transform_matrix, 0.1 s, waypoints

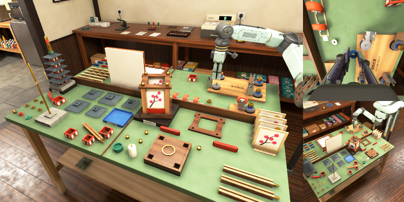R 610 -212 134, 0 1 -100, -13 -99 -1, 21. Base. Camera 615 829 642, 30 -77 -56, -94 -33 -5
matrix: 0.992 -0.127 0.003 0.610 -0.127 -0.992 0.005 -0.212 0.002 -0.005 -1.000 0.134; gripper: 0.021
base: 0.000 0.000 0.000

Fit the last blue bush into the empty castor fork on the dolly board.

matrix: 0.994 -0.111 -0.004 0.610 -0.111 -0.994 0.003 -0.252 -0.004 -0.002 -1.000 0.129; gripper: 0.014
base: 0.000 0.000 0.001
